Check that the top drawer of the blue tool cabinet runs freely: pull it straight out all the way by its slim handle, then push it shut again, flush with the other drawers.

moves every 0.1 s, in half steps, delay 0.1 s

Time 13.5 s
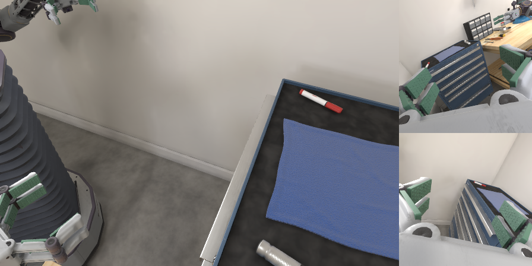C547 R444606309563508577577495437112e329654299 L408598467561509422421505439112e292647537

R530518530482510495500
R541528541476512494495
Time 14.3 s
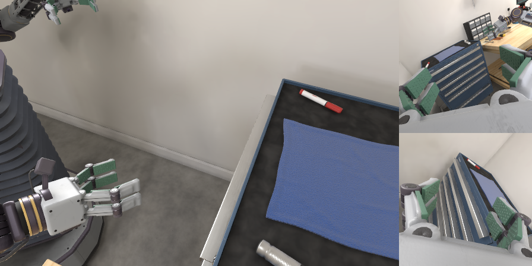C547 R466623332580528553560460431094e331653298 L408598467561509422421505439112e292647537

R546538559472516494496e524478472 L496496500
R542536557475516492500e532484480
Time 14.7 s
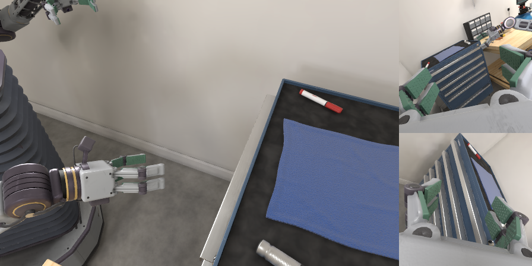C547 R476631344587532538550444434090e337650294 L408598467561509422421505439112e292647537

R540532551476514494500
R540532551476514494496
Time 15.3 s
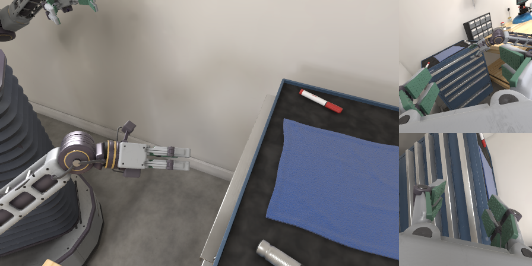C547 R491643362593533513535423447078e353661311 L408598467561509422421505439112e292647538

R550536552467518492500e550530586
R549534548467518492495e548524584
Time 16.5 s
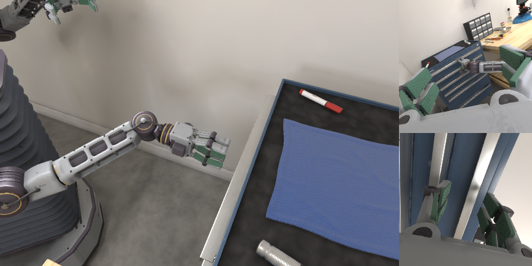C547 R517658378593510465510401496061e375665350 L408598467561509422421505439112e292647538

R498496498500500500500
hold
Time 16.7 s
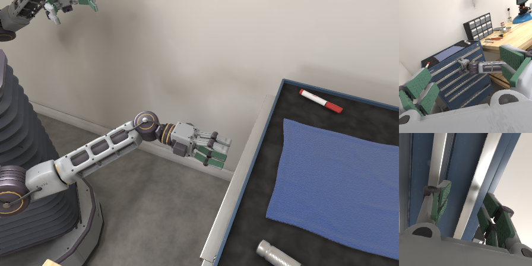C547 R517658378593510465510401496061e375665350 L408598467561509422421505439112e292647538

hold
hold
L498498500
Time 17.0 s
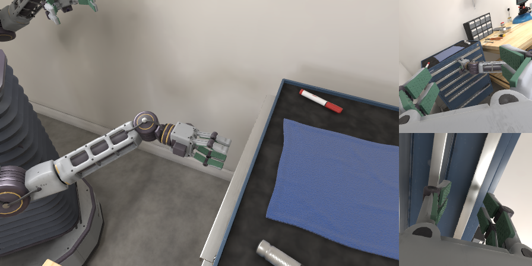C547 R517658378593510465510401496061e375665350 L408598467561509422421505439112e292647538

R498494498
hold
hold
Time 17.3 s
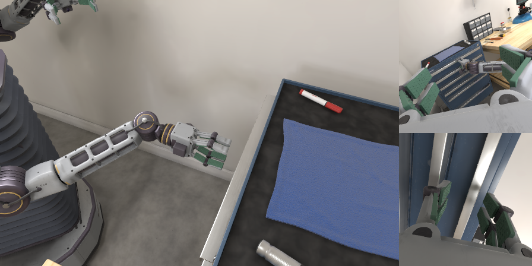C547 R517657378593510465510401496061e375665350 L408598467561509422421505439112e292647538

R500496498500500500495
R513492493
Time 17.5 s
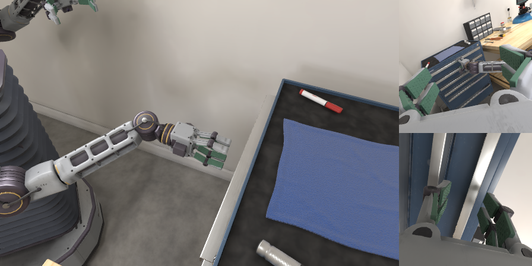C547 R517657378593510465510401496061e375665350 L408598467561509422421505439112e292647538

R525486486500500500492
R537486481
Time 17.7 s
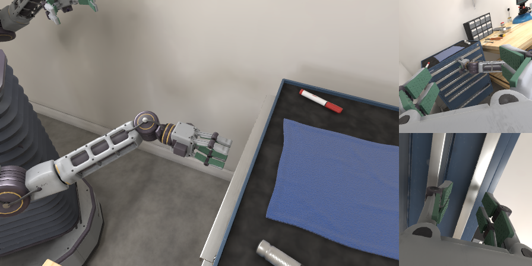C547 R520656376593510465510401496052e377664350 L407598467561509422421505439112e292647538

R542488479500500500496
R537490481
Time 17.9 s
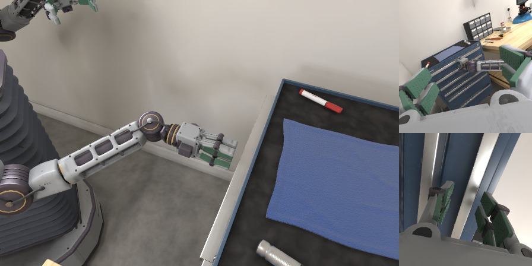C547 R524655375593510465510401497049e381662351 L408598467561509422421505439112e291647538

R529492484500500500497
R521494487
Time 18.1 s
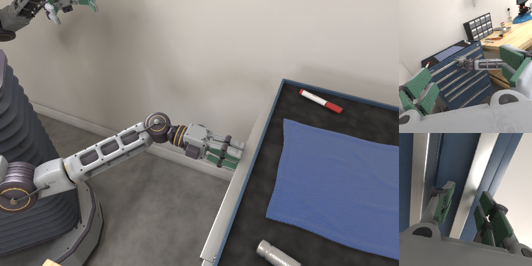C547 R528655373593510465510401497045e383661351 L408598467561509422421505439112e291647538

R513496491
R506496496
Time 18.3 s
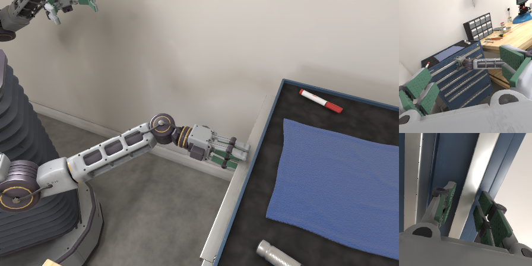C547 R530655372593510465510401497044e385660351 L408598467561509422421505439112e291647538

hold
hold
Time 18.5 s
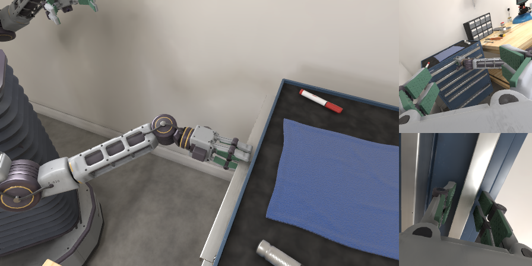C547 R531654372593510465510401497044e385660351 L408598467561509422421505439112e291647538

R496498500500500500460
R496498498500500500460
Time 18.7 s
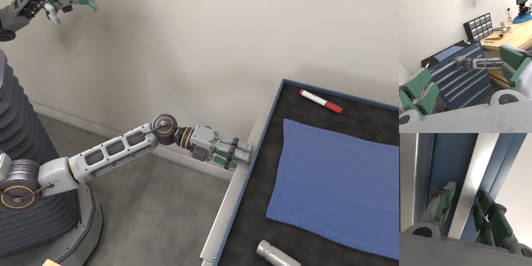C547 R531654372593510465510401497044e385660351 L408598467561509422421505439112e291647538

R498498498500500500460
R498496500500500500471
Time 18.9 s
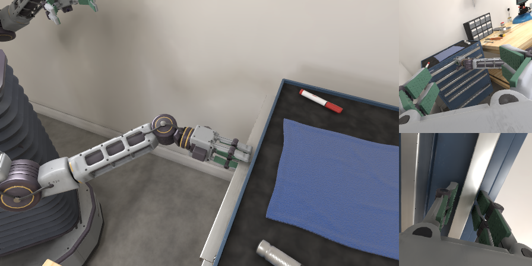C547 R531654372593510465510401497025e385660351 L408598467561509422421505439112e291647538

R498498500
hold
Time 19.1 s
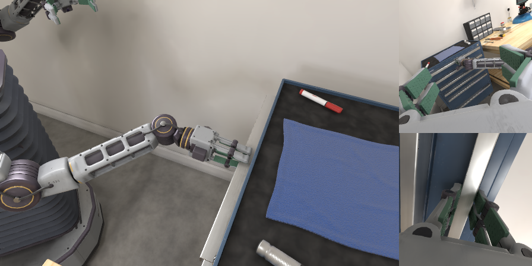C547 R531654372593510465509400497025e385660351 L408598467561509422421505439112e291647538

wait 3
R488498505e498500496
R473498510
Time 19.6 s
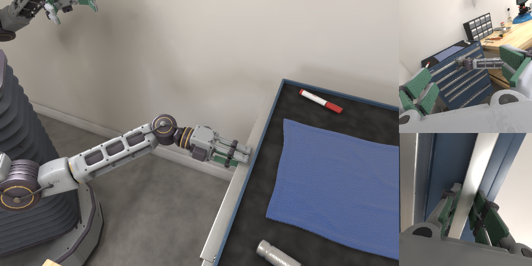C547 R531654372593510465509400497025e385660351 L408598467561509422421505439112e291647538

R450498520
R430498531
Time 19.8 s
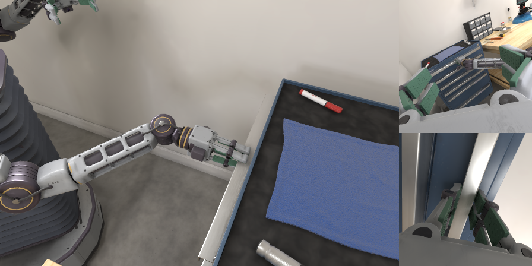C547 R528654373593510465509400497025e382662350 L408598467561509422421505439112e291647537

R411498540
R405498543
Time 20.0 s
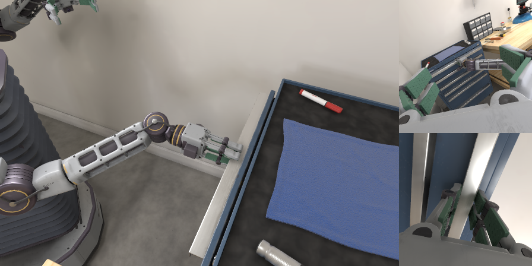C547 R520654376593509465509400496025e375665350 L408598467561509422421505439112e291647538

R401498545e442526502 L498498500
R401498545e442522502
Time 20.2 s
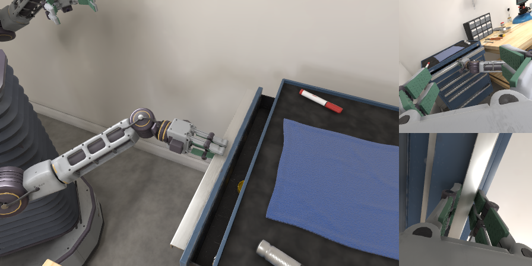C547 R510654381593509465509400496025e368668350 L407598467561509422421505439112e291647538

R398498547e439520506
R396498547e439518510
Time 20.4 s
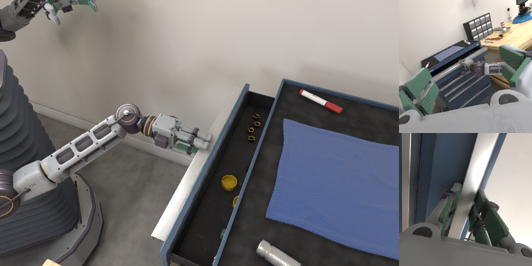C547 R499654385593509465509400496025e361671350 L408598467561509422421505439112e291647537

R396498549e441516510
R396498549e441512510
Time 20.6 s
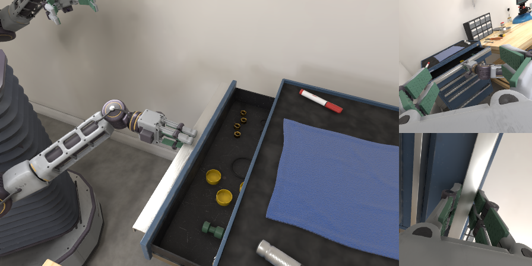C547 R485654391593509465508400496025e354672350 L408598467561509421421505439112e292647537

R398498549
R398498549
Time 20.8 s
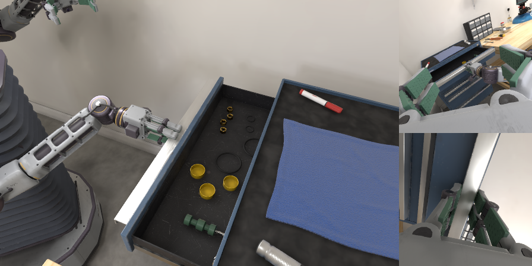C547 R477654394593509465508400496025e347673350 L408598467561509421421505439112e292647537

R402498547
R409498544
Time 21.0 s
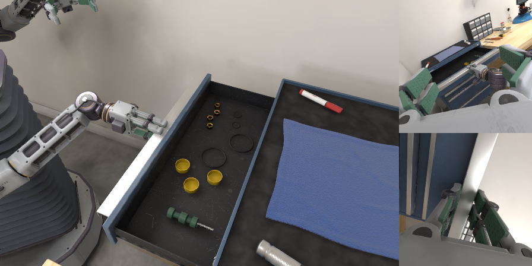C547 R463654400593509465508400496025e341674351 L408598467561509422421505439112e292647537

R421498540
R431498535e469500508
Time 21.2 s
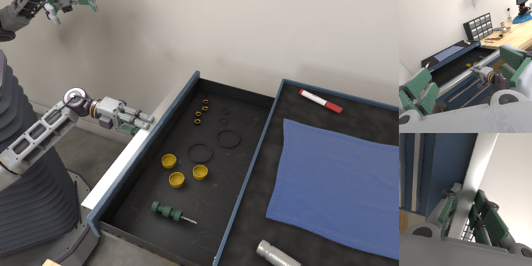C547 R455654404593509465508400496025e335674351 L407598467561509422421505439112e292647537

R448498528
R462498521
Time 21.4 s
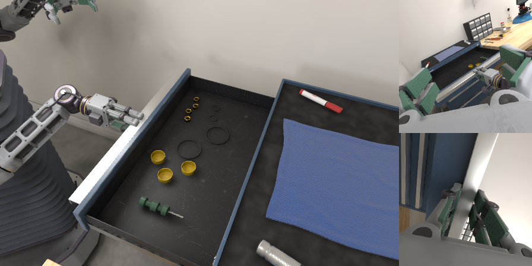C547 R450654406593509465508400496025e333674351 L407598467561509422421505439112e292647537

R473498516e496500504
R479498515e508500499
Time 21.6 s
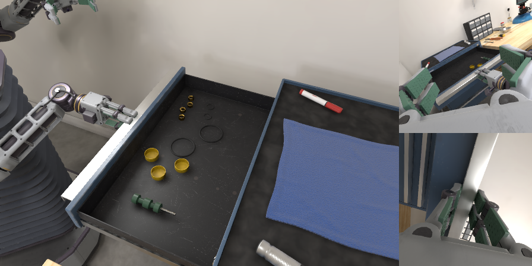C547 R446654407593509465508400496025e332674351 L407598467561509422421505439112e292647537

R485498511e514500495
R489498509e516500497
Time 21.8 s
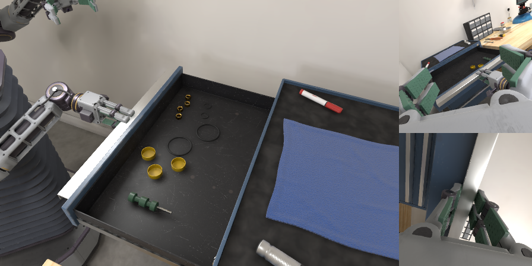C547 R445654408593509465508400496025e334674349 L408598467561509422421505439112e292647537

Re510502503
hold
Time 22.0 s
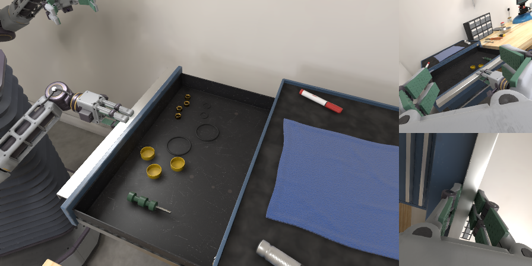C547 R445654408593509465508400496025e335674348 L408598467561509422421505439112e292647537

hold
L496496500
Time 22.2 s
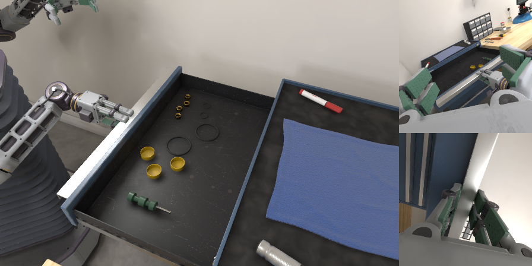C547 R445654408593509465508400496025e335674348 L408598467561509422421505439112e292647538

hold
R502498504
R516498497
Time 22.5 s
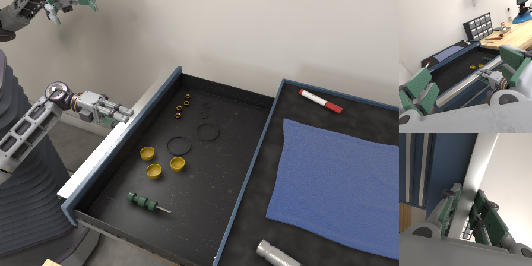C547 R445654408593509465508400496025e335674348 L407598467561509422421505439112e292647538

R541498487
R566498475
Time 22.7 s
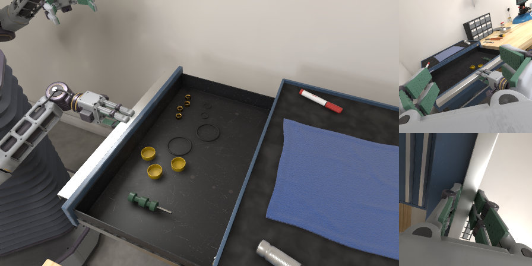C547 R447654407593509465508400496025e337674348 L407598467561509422421506439112e292647538

R587498464
R599498459 L502498498
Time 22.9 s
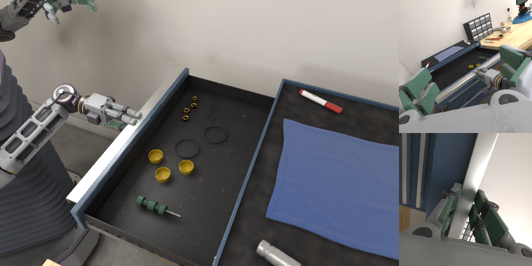C547 R459654402593509465508400496025e341674348 L407598467561509422421505439112e292647537

R603498457e560494498
R603498457e564490497
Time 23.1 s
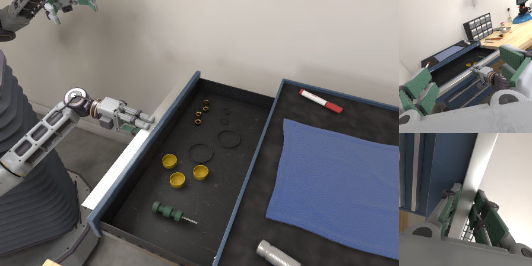C547 R467654398593509465508400496025e347673347 L407598467561509422421505439112e292647538

R601498457e562490500
R603496455e564488503
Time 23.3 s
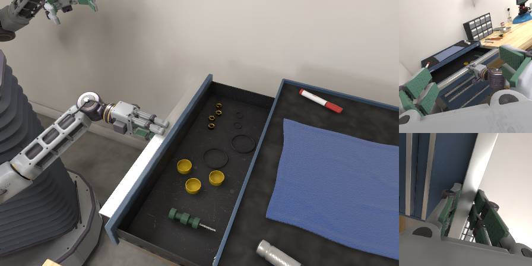C547 R478654394593509465508400497025e353672346 L407598467561509422421506439112e292647537

R605496455e566484503
R605496455e568480503 L500498498
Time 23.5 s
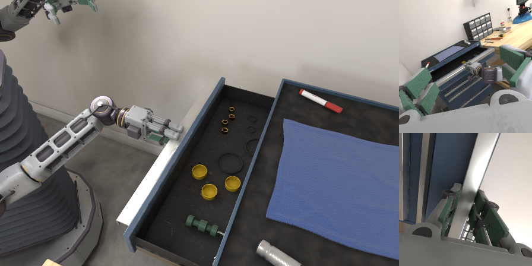C547 R489654389593509465508400497025e360671346 L407598467561509422421505439112e292647538

R603496455e568478503
R599496455e568476505
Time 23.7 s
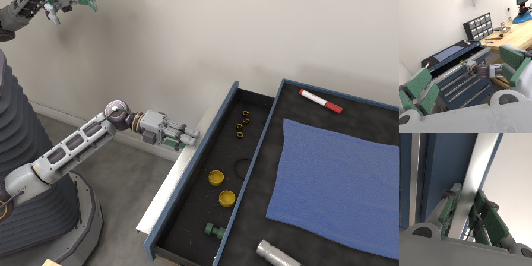C547 R501654384593509465508400497025e367668346 L408598467561509422421505439112e292647537

R597496457e566474505
R591496460e564470507
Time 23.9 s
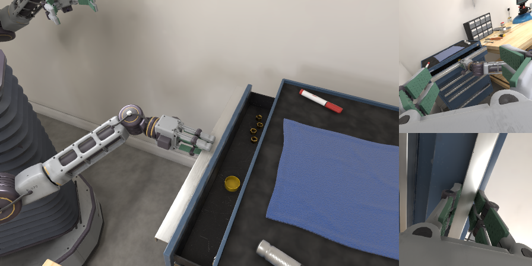C547 R511654380593509465508400497025e374666346 L407598467561509422421505439112e292647537

R579496466e556472506
R564496471e548474507
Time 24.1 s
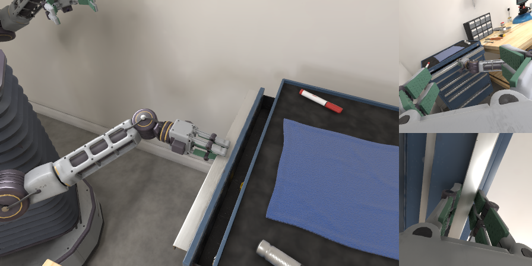C547 R521654376593509465508400497025e380663347 L408598467561509422421505439112e292647538

R550496478e538478507
R537496483
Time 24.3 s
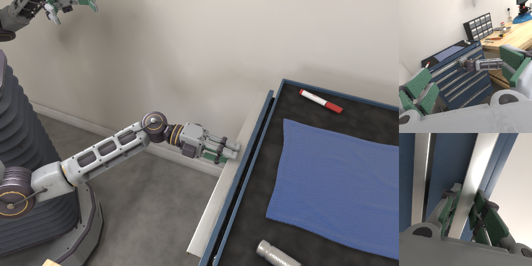C547 R526654373593509465508400497025e383661347 L408598467561509422421505439112e292647538

R527496488
R519496491
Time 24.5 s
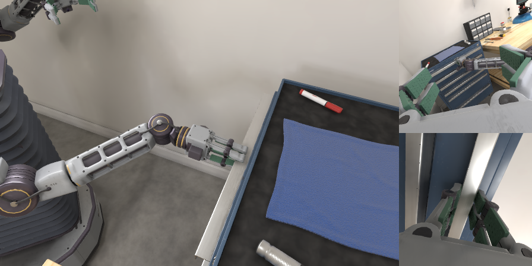C547 R530654372593509465508400497025e385659348 L408598467561509422421505439112e292647538

R510496495
R504496496
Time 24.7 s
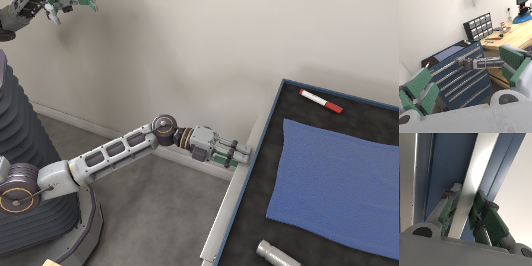C547 R531654371593509465508400497025e386659348 L408598467561509422421505439112e292647537

R506496496
hold
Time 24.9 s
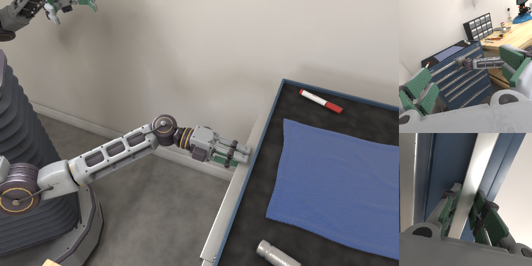C547 R531654371593509465508400497025e386659348 L407598467561509422421505439112e291647537

L500498500
hold
R504496496500500504517
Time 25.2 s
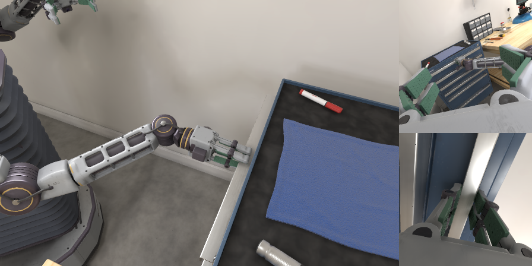C547 R531654371593509465508400497025e386659348 L407598467561509422421505439112e291647538

hold
R504496496
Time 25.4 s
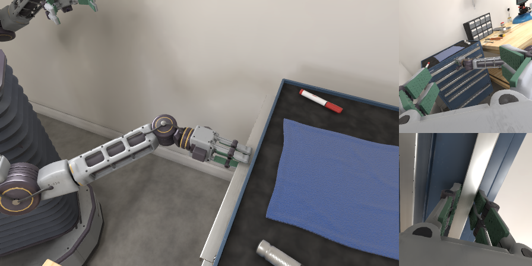C547 R532655371593510465509400497040e387658348 L408598467561509422421505439112e292647538

hold
R494494500502500500517
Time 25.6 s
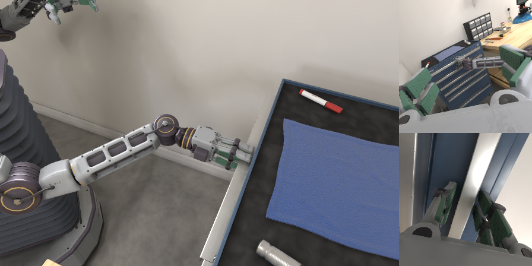C547 R532655371593510465510401497042e387658348 L408598467561509422421505439112e291647538

R481494507
R465496516500500500526
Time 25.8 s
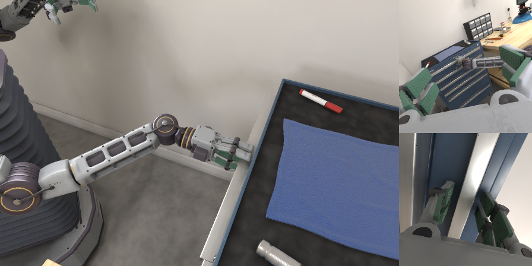C547 R530654372593511465510401496060e386659348 L407598467561509422421505439112e291647538

R444498524
R428498531500500500527
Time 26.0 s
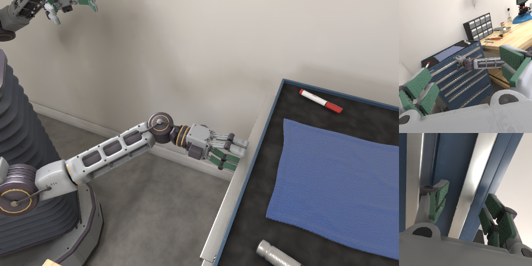C547 R525654374593511465510401496077e382661348 L408598467561509422421505439112e291647538

R417498538e452526495
R415496538500500498528
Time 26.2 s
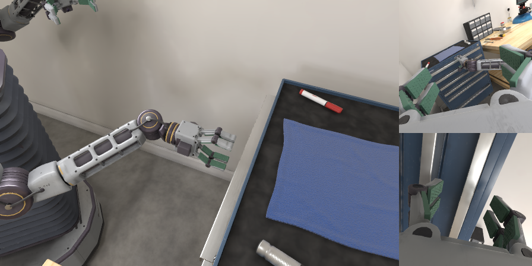C547 R516654378593511465510401496095e376664347 L407598467561509422421505439112e291647538

R421496534
R434498529
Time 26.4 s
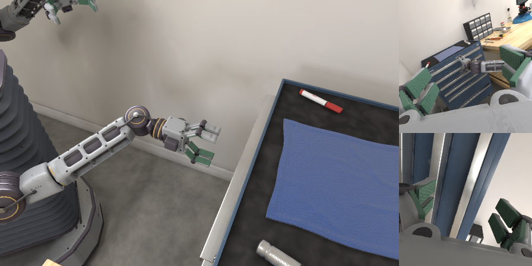C547 R507654382593511465510401496112e371667346 L407598467561509422421505439112e291647538

R452498521
R469498514
